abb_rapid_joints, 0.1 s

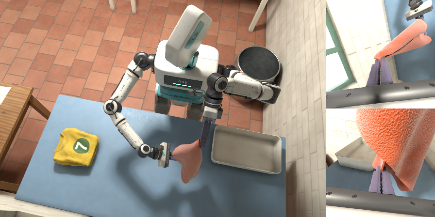R joints 67 27 -83 78 138 -43 -79, 494 101 170, -7 94 -35, 100 8 0, 3. L joints 136 29 -81 89 -89 99 -35, 508 125 582, 70 -1 -71, -71 9 -70, 4. Torso joints 387. Base. Camera 806 9 1536, -40 -7 -91, -19 98 1
T_ROB_R: MoveAbsJ [67.2,26.5,-82.6,78.4,138.5,-43.4,-78.7], vmax, fine, tool0;
T_ROB_R: g_MoveTo 3.1;
T_ROB_L: MoveAbsJ [135.7,28.9,-81.0,88.7,-88.8,99.0,-35.1], vmax, fine, tool0;
T_ROB_L: g_MoveTo 3.7;
Set_torso [387.3];
Set_base [0.0,0.0,0.0];

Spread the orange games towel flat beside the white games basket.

T_ROB_R: MoveAbsJ [67.2,27.1,-82.6,79.3,138.4,-43.3,-78.4], vmax, fine, tool0;
T_ROB_R: g_MoveTo 0.0;
T_ROB_L: MoveAbsJ [135.8,28.7,-81.1,88.4,-88.7,99.3,-32.1], vmax, fine, tool0;
T_ROB_L: g_MoveTo 6.1;
Set_base [-0.1,0.0,0.0];
